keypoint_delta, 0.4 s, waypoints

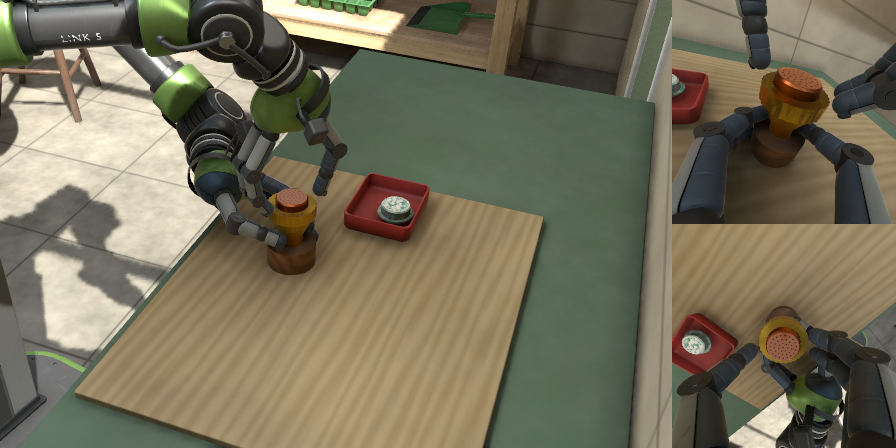R -33 514 772, 0 100 -4, -88 -1 -47, 56, tips 0 -38 145, 12 36 146, -12 35 146. L -37 575 771, 71 22 -66, -63 -21 -75, 37, tips 0 21 145, 12 -23 147, -12 -42 146. Camera 622, 2 59 81, 100 -4 0

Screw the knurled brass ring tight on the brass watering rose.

R425452448571464545560515504t500491500i500510500m500510500 L485492516473491468526509531t500524501i500478500m500489500
